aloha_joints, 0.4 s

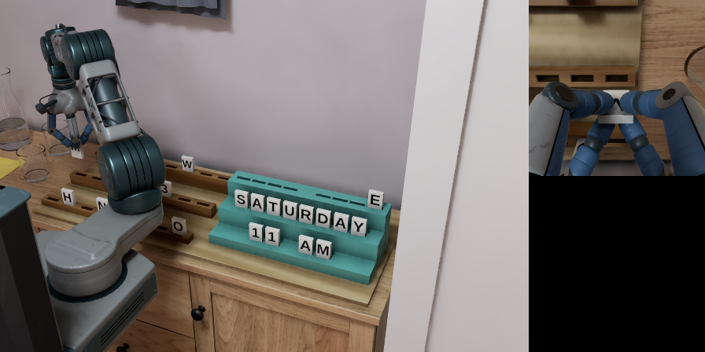R joints 4 -60 39 72 0 70 11, 490 379 149, 0 0 -100, 70 71 0, 15, tips 0 -18 156, 18 0 157, 0 16 157, -17 0 156. Torso joints 583. Base. Camera -654 -722 917, 78 36 -51, 42 -91 -1
[0.076, -1.050, 0.675, 1.251, -0.007, 1.217, 0.189, 0.09, 0.000, -0.018, 0.156, 0.018, 0.000, 0.157, 0.000, 0.016, 0.157, -0.017, 0.000, 0.156, 0.583, 0.000, 0.000, 0.000]

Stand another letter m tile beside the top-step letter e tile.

[0.256, -1.198, 0.602, 1.354, 0.015, 1.179, 0.135, 0.00, 0.000, -0.012, 0.154, 0.007, 0.000, 0.151, 0.000, 0.005, 0.151, -0.007, 0.000, 0.152, 0.583, 0.000, 0.000, 0.000]
